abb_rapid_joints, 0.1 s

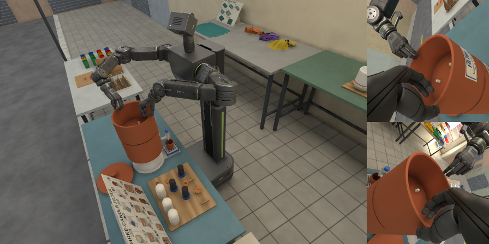R joints 101 27 -95 75 131 -66 -80, 562 -21 1140, 26 13 -96, -45 89 0, 22, tips 13 22 105, 20 57 105, 5 56 105, -8 33 55, -18 33 49. L joints 129 64 -117 127 93 -48 -4, 460 172 1154, 27 12 -96, -45 89 -2, 22, tips 12 -22 104, 20 -56 105, 5 -57 105, -8 -35 55, -18 -33 49. Torso joints 782. Base. Camera 723 1040 1858, -35 -66 -66, -83 55 -11
T_ROB_R: MoveAbsJ [101.4,26.9,-95.2,75.4,130.8,-66.3,-80.2], vmax, fine, tool0;
T_ROB_R: g_MoveTo 22.1;
T_ROB_R: Set_thumb [12.6,21.8,104.9];
T_ROB_R: Set_index [20.2,56.8,105.0];
T_ROB_R: Set_middle [5.1,56.2,105.0];
T_ROB_R: Set_ring [-8.2,33.3,54.8];
T_ROB_R: Set_little [-17.8,32.5,49.0];
T_ROB_L: MoveAbsJ [129.1,64.5,-117.1,127.4,93.3,-48.4,-4.2], vmax, fine, tool0;
T_ROB_L: g_MoveTo 22.3;
T_ROB_L: Set_thumb [12.3,-21.7,104.4];
T_ROB_L: Set_index [20.0,-56.4,105.1];
T_ROB_L: Set_middle [5.1,-56.8,104.8];
T_ROB_L: Set_ring [-8.1,-34.6,54.6];
T_ROB_L: Set_little [-18.0,-33.1,49.1];
Set_torso [782.4];
Set_base [0.0,0.0,0.0];

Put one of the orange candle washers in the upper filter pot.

T_ROB_R: MoveAbsJ [102.7,26.3,-94.0,74.2,131.2,-68.3,-79.4], vmax, fine, tool0;
T_ROB_R: g_MoveTo 22.4;
T_ROB_R: Set_thumb [12.6,21.1,104.2];
T_ROB_R: Set_index [20.2,56.5,105.0];
T_ROB_R: Set_middle [5.1,56.3,105.0];
T_ROB_R: Set_ring [-8.3,33.8,55.2];
T_ROB_R: Set_little [-17.7,32.6,49.4];
T_ROB_L: MoveAbsJ [131.3,63.8,-114.0,125.2,98.6,-52.1,-6.4], vmax, fine, tool0;
T_ROB_L: g_MoveTo 22.2;
T_ROB_L: Set_thumb [12.4,-21.4,103.8];
T_ROB_L: Set_index [20.0,-56.4,105.2];
T_ROB_L: Set_middle [5.1,-56.2,105.0];
T_ROB_L: Set_ring [-8.1,-33.6,55.5];
T_ROB_L: Set_little [-17.8,-33.1,49.2];
Set_base [0.0,0.1,0.0];
